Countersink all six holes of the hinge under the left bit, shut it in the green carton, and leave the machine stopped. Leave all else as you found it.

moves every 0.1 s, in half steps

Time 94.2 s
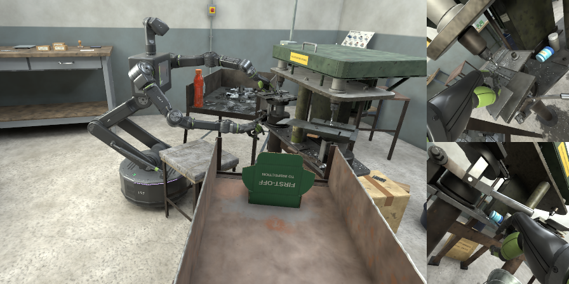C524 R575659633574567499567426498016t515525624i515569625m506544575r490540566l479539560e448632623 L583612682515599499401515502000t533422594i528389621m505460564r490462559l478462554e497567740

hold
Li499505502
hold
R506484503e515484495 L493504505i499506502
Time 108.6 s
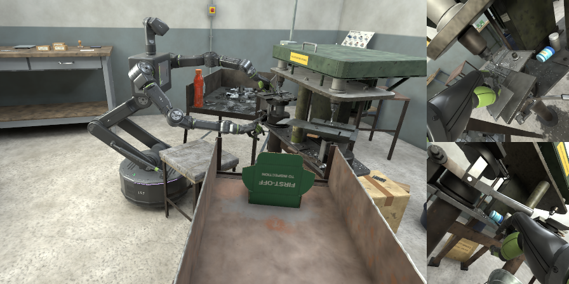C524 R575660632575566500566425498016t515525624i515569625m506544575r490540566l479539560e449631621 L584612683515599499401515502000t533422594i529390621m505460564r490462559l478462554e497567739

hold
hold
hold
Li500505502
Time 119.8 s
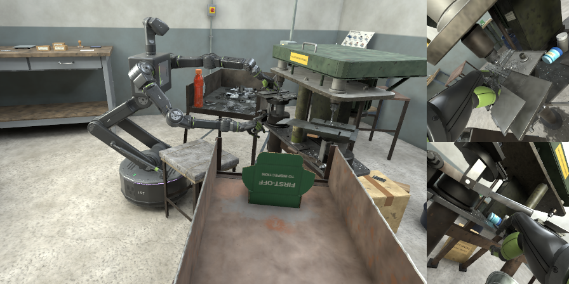C524 R575656632575566499566425498016t515525624i515569625m506544575r490540566l479539560e448630620 L590611686515599499401515502000t533422594i529390621m505460564r490462559l478462554e495569732

R503476505
R503482505
hold
hold
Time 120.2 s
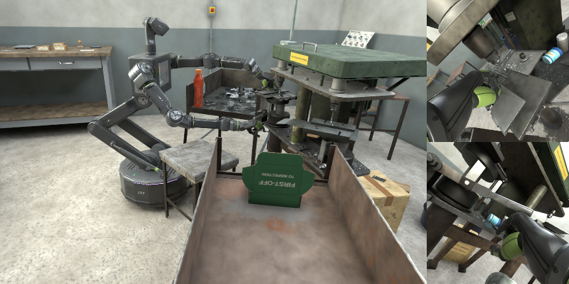C524 R575655632575566499566425498016t515525624i515569625m506544575r490540566l479539560e448630619 L590611686515599499401515502000t533422594i529389621m505460564r490462559l478462554e495569732

hold
Li499504502
hold
hold
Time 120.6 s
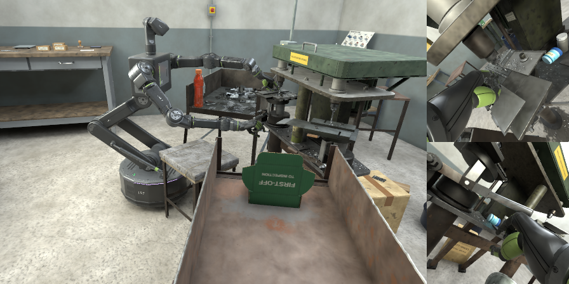C524 R575655632575566499566425498016t515525624i515569625m506544575r490540566l479539560e448630619 L590611686515599499401515502000t533422594i529389621m505460564r490462559l478462554e495569732

hold
Li500503501
hold
hold
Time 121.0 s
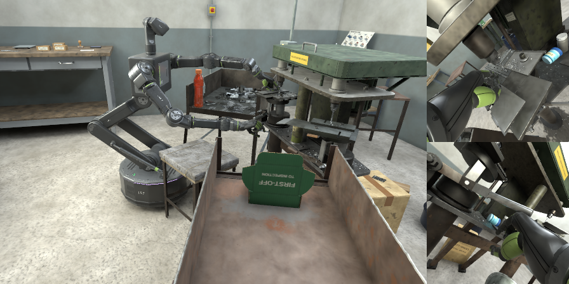C524 R575655632575566499566425498016t515525624i515569625m506544575r490540566l479539560e448630619 L590611686515599499401515502000t533422594i529389621m505460564r490462559l478462554e495569732

Li500504501
hold
hold
Li499504501
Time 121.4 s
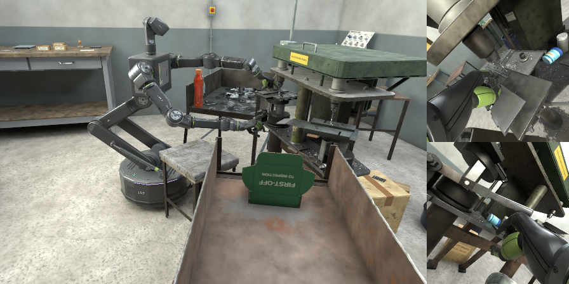C524 R575655632575566499566425498016t515525624i515569625m506544575r490540566l479539560e448630619 L590611686515599499401515502000t533422594i529390621m505460564r490462559l478462554e495569732

hold
hold
Li499505502
hold
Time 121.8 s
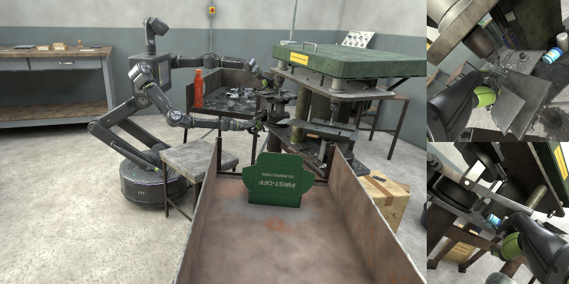C524 R575655632575566499566425498016t515525624i515569625m506544575r490540566l479539560e448630619 L590611686515599499401515502000t533422594i529390621m505460564r490462559l478462554e495569732

hold
hold
hold
hold
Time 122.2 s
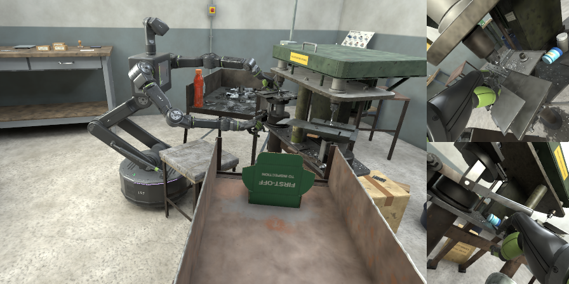C524 R575655632575566499566425498016t515525624i515569625m506544575r490540566l479539560e448630619 L590611686515599499401515502000t533422594i529390621m505460564r490462559l478462554e495569732

hold
Li499506502
hold
hold
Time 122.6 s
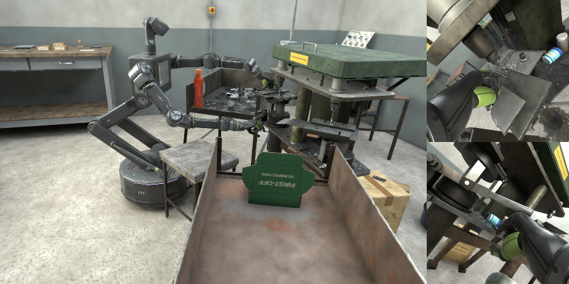C524 R575655632575566499566425498016t515525624i515569625m506544575r490540566l479539560e448630619 L590611686515599499401515502000t533422594i529390621m505460564r490462559l478462554e495569732

hold
Li499506503
hold
hold
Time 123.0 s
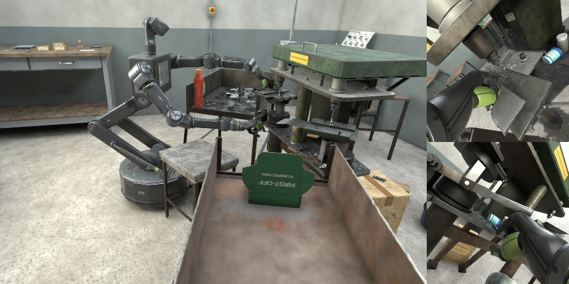C524 R575655632575566499566425498016t515525624i515569625m506544575r490540566l479539560e448630619 L590611686515599499401515502000t533422594i529390622m505460564r490462559l478462554e495569732

Li500505502
Li500504501
hold
hold
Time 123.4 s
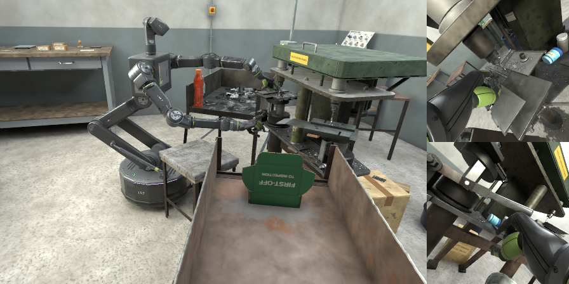C524 R575655632575566499566425498016t515525624i515569625m506544575r490540566l479539560e448630619 L590611686515599499401515502000t533422594i529390621m505460564r490462559l478462554e495569732

Li500505502
hold
hold
hold
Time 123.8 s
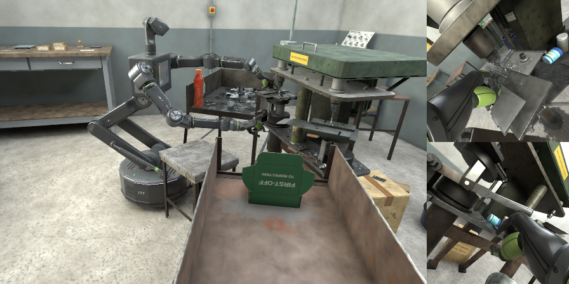C524 R575655632575566499566425498016t515525624i515569625m506544575r490540566l479539560e448630619 L590611686515599499401515502000t533422594i529390622m505460564r490462559l478462554e495569732

Li499505501
hold
hold
R504484503 L491502505
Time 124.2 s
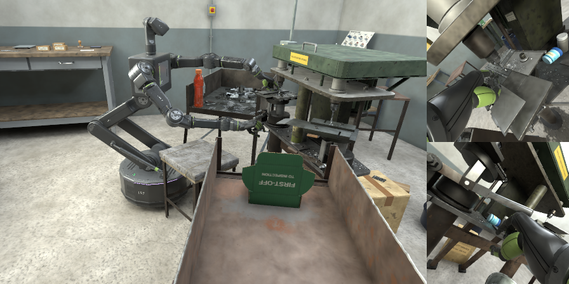C524 R575655632575566499566425498016t515525624i515569625m506544575r490540566l479539560e448630619 L590611686515599499401515502000t533422594i529390621m505460564r490462559l478462554e495569732

R504480503 L491500505i499505502
R504476503 L489500504i499505502
R504476503 L489500506
R504476503
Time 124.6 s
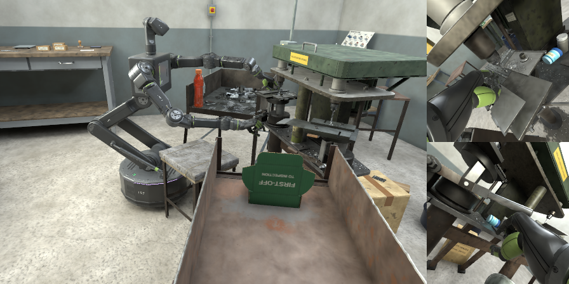C524 R575653632576566498566424498016t515525624i515569625m506544575r490540566l479539560e448629618 L590610686515599499401515502000t533422594i529390621m505460564r490462559l478462554e495569732

R504476503 L491502507
hold
hold
hold
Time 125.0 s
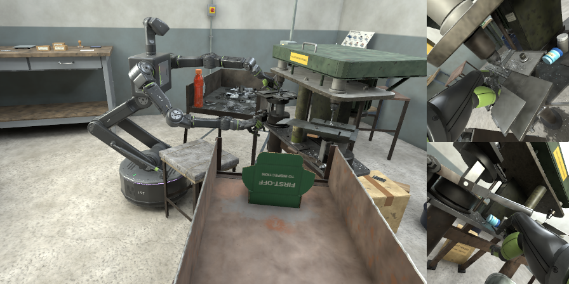C524 R575653632575566499566425498016t515525624i515569625m506544575r490540566l479539560e448629618 L590610686515599499401515502000t533422594i529391621m505460564r490462559l478462554e495568732

hold
hold
R504478503 Li499504502
R504484503 L489504506
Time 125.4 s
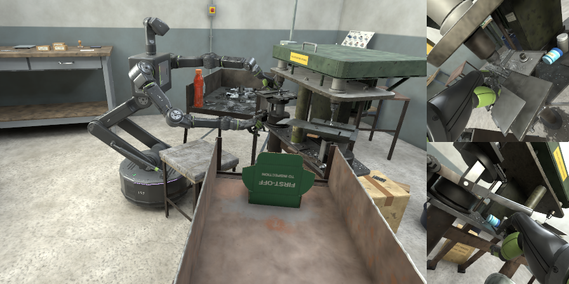C524 R575653632576566498565424498016t515525624i515569625m506544575r490540566l479539560e448629618 L590610686515599499401515502000t533422594i529390622m505460564r490462559l478462554e495568732

R504492503 L489506506
R503504505 L491510507
R501516504 L491514505
R501520504 L491516505i499504501
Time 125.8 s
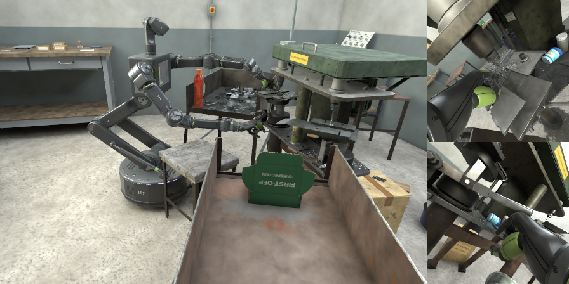C524 R575656632575566499566425498016t515525624i515569625m506544575r490540566l479539560e448631621 L590611686515599499401515502000t533422594i528390622m505460564r490462559l478462554e495569732

R501520504e511496516 L491514505i500504501
R501512504e513490506 L491510507
R501504504e514488500 L491508507
Re512490500 Li500504502
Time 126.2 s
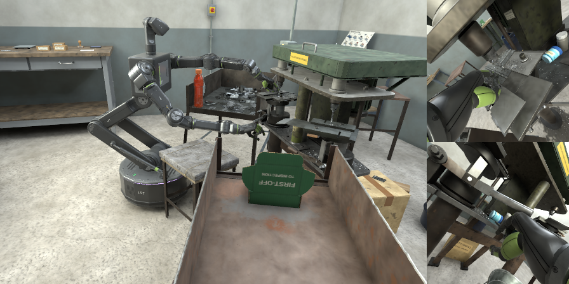C524 R575660632575566500566425498016t515525624i515569625m506544575r490540566l479539560e449631622 L590613686515599499401515502000t533422594i529390621m505460564r490462559l478462554e495570732

hold
hold
Li500504501
Li500503501
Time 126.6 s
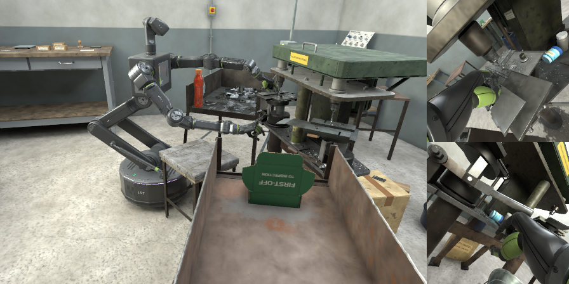C524 R575660632575566500566425497016t515525624i515569625m506544575r490540566l479539560e449631622 L590613686515599499401515502000t533422594i529390622m505460564r490462559l478462554e495570732

hold
Li500504501
hold
hold
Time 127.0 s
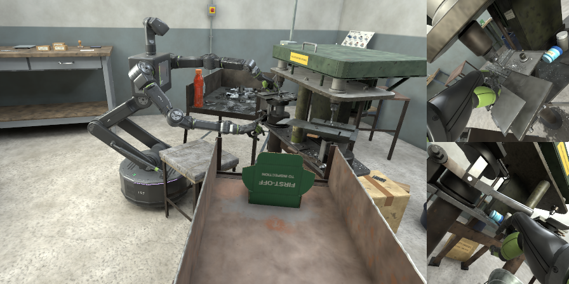C524 R575660632575566500566425497016t515525624i515569625m506544575r490540566l479539560e449631622 L590613686515599499401515502000t533422594i529390621m505460564r490462559l478462554e495570732

hold
hold
hold
hold
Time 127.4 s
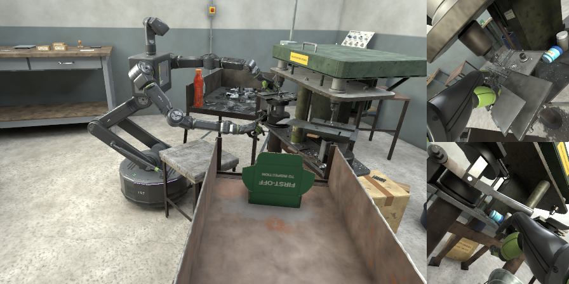C524 R575660632575566500566425497016t515525624i515569625m506544575r490540566l479539560e449631622 L590613686515599499401515502000t533422594i529390621m505460564r490462559l478462554e495570732

hold
hold
hold
hold
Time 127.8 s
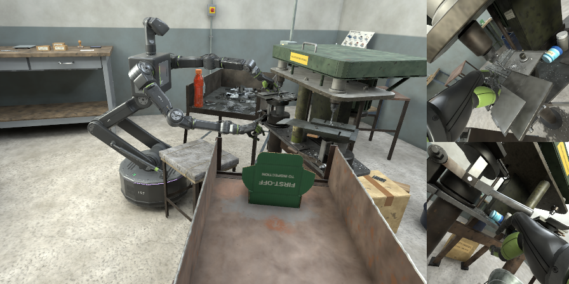C524 R575660632575566500566425497016t515525624i515569625m506544575r490540566l479539560e449631622 L590613686515599499401515502000t533422594i529390621m505460564r490462559l478462554e495570732

hold
hold
Li499504502
hold
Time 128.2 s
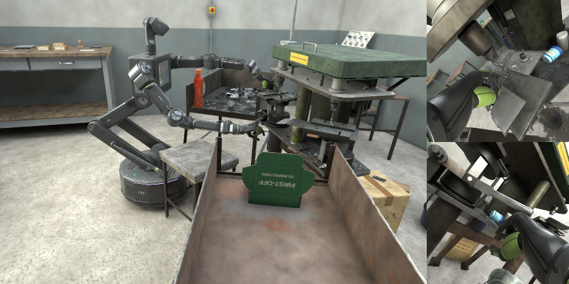C524 R575660632575566500566425498016t515525624i515569625m506544575r490540566l479539560e449631622 L590613686515599499401515502000t533422594i529390621m505460564r490462559l478462554e495570732

hold
hold
hold
hold
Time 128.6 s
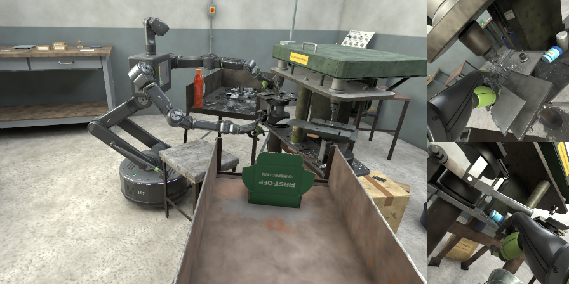C524 R575660632575566500566425498016t515525624i515569625m506544575r490540566l479539560e449631622 L590613686515599499401515502000t533422594i529390622m505460564r490462559l478462554e495570732

hold
hold
Li500504501
hold
